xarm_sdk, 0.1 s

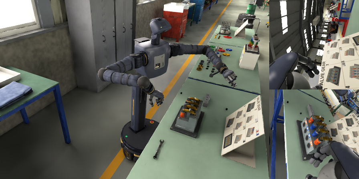R 450 -365 1087, 0 0 -100, 24 97 0, 24, tips 15 27 124, 23 66 126, 7 66 126, -10 40 66, -21 39 59. L 665 241 1120, 86 -3 -52, -26 83 -49, 22, tips 15 -28 124, 23 -65 125, 6 -66 125, -10 -40 66, -22 -39 59. Base. Camera 1140 -1125 1823, -65 55 -53, 63 77 3
right.set_servo_cartesian([450.1, -364.7, 1087.5, -179.9, -0.2, 166.0])
right.set_gripper_position(209)
right.move_thumb(15.2, 27.5, 124.1)
right.move_index(23.3, 66.2, 125.5)
right.move_middle(6.7, 65.9, 125.6)
right.move_ring(-10.2, 40.0, 66.0)
right.move_little(-21.4, 38.8, 59.4)
left.set_servo_cartesian([665.2, 241.4, 1120.3, -136.7, 44.8, -128.9])
left.set_gripper_position(196)
left.move_thumb(14.8, -28.4, 124.1)
left.move_index(23.4, -65.1, 125.0)
left.move_middle(5.9, -65.9, 125.4)
left.move_ring(-10.0, -40.1, 65.9)
left.move_little(-21.8, -39.0, 59.2)
base.move(0.0, 0.0, 0.0)

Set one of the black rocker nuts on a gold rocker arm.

right.set_servo_cartesian([450.3, -364.5, 1088.1, -179.9, -0.2, 166.0])
right.set_gripper_position(207)
right.move_thumb(15.1, 27.8, 124.3)
right.move_index(23.3, 66.3, 125.6)
right.move_middle(6.6, 65.6, 125.4)
right.move_ring(-10.3, 40.0, 66.1)
right.move_little(-21.4, 39.4, 59.0)
left.set_servo_cartesian([692.2, 283.8, 1107.5, -143.6, 36.4, -120.7])
left.set_gripper_position(199)
left.move_thumb(14.8, -28.2, 124.1)
left.move_index(23.4, -65.3, 125.1)
left.move_middle(5.9, -66.1, 125.5)
left.move_ring(-10.2, -40.2, 65.7)
left.move_little(-21.4, -39.2, 58.4)
